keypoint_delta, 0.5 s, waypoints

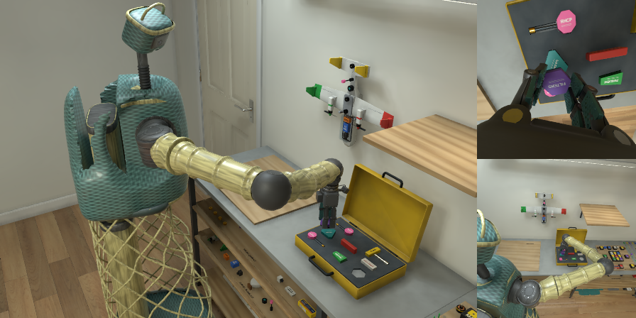R 338 1056 1481, 0 100 0, 6 0 -100, 44. Base. Camera 1188, -1 46 89, 100 2 0

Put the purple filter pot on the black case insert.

R569507313502501488496501508 B500500500
